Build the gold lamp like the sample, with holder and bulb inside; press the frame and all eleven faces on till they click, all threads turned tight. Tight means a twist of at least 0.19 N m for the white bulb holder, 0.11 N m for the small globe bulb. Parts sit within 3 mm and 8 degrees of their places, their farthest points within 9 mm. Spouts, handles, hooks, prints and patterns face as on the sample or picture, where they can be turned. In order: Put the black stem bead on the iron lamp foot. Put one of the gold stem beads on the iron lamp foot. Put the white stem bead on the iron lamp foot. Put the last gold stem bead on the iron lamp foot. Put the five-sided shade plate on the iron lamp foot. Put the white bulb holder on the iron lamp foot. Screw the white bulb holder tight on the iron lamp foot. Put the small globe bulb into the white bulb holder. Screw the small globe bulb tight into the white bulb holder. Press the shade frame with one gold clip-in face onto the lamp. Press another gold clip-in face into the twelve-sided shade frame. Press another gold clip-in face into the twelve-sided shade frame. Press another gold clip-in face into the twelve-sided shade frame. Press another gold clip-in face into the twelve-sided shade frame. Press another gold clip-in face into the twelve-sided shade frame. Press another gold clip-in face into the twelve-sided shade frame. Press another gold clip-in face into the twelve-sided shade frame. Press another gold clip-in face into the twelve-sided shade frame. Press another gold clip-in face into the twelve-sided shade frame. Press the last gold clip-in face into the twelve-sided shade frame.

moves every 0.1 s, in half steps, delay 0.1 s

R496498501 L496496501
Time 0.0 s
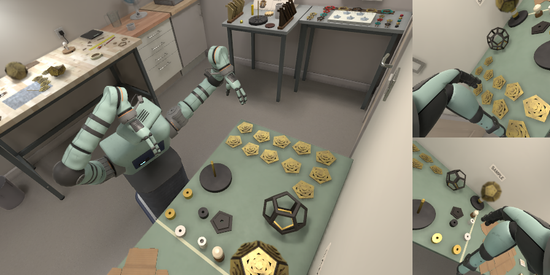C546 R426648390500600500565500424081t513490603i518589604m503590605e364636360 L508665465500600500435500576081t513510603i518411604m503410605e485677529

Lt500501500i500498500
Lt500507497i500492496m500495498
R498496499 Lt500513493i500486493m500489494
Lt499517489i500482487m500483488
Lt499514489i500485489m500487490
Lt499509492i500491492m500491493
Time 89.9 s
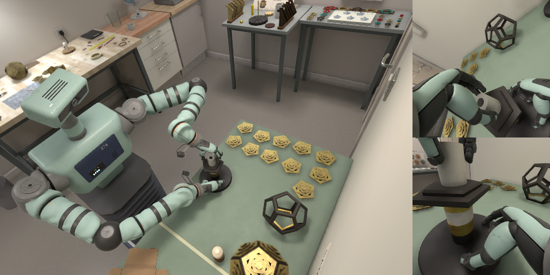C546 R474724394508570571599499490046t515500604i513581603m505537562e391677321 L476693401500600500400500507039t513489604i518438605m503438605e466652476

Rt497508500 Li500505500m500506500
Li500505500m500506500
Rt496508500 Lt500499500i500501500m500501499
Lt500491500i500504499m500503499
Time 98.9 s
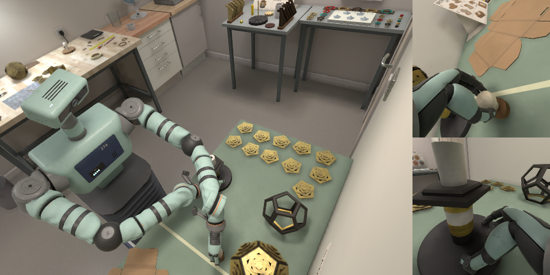C546 R474724394510570571599498489047t515499602i513580603m505537562e391678322 L475715316500600500507500600032t513484604i518440605m504439606e458675408

Rt495501500 L502434544500484500500
L500434577500476500500
Rt495501500 L499440596500468500500
L500448600499460502500
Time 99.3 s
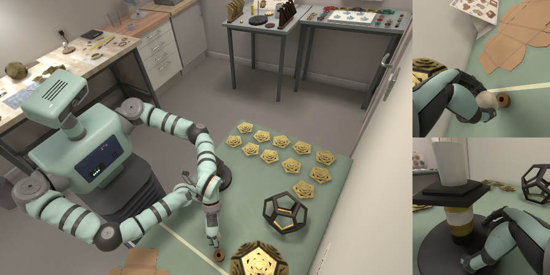C546 R474724394509570571599498489046t515500602i513580603m505537562e391678322 L475700328501600499493501600031t513484604i518440605m504439606e465671420

Rt495502500 L502456594501456502500
L501460588501452502500
Rt495502500i497504500 L502464586501448502500
Rt495502500 L501466584501446502500
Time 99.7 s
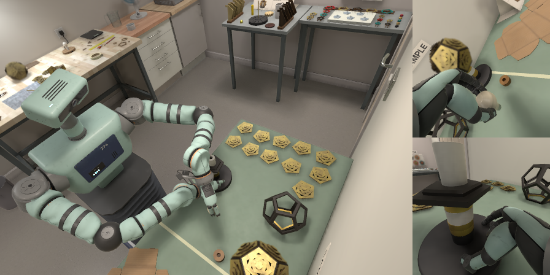C546 R474724394509570571599498489046t515500602i513581603m505537562e391678322 L475691348500600499459501591031t513484604i518440605m504439606e471665440

L502466580502444501500t502489498m500505498
Rt495502500 L502468578502444501500
L502468578501446502500
Ri497504498 L501468582501446502500
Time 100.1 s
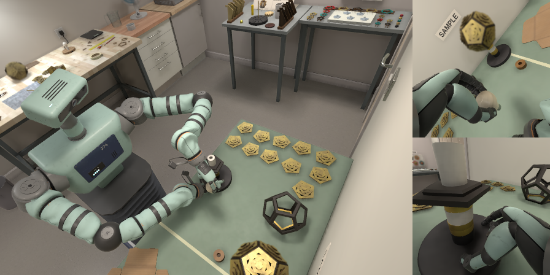C546 R474724394510570571599498489046t515500602i513580604m505537562e391678322 L475684366500600499425501566031t514484604i518440605m504440605e472655453

L502468586502446501500
Rt495503500 L503466590502450501500
L501464596501454502500
L501466602501458502500
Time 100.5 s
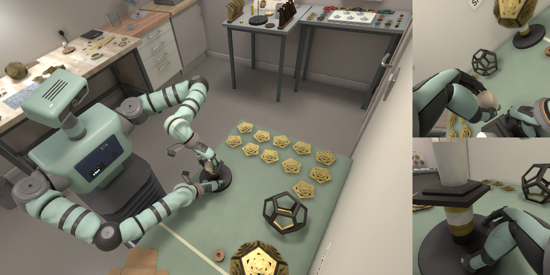C546 R474724394509570571599499489046t515501602i513581603m505537562e391678322 L475677385501600499405501533031t514484604i518440605m504440605e470642465

Ri496503499 L500472606502464501500
Ri496502499 L500480600504472501500
Rt494501500 L502494565501482502500
Rt495501500 L502504528501492502500
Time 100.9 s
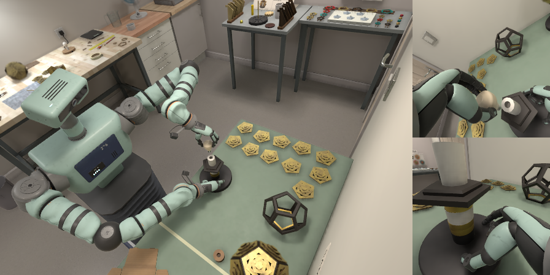C546 R474724394509570571599499489045t515501603i513582603m505537562e391677321 L475672406500600499400501509031t514484604i518440605m504440605e461632482

Ri497501500 L502504509
Rt495500500i497501500
hold
Ri496501500
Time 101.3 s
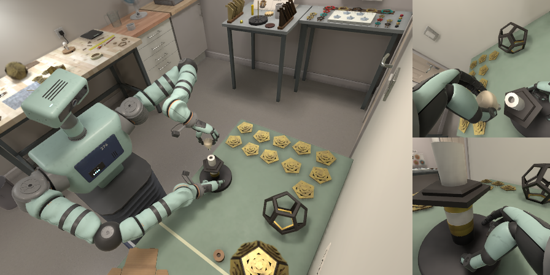C546 R474724394509570571599499489046t515501603i513581603m505537562e391677322 L475673408500600500400500507031t514484604i518440605m504440605e458631485

L502500499
Rt495500500 L502502492
L502504486498500501500
L503506474495500503500
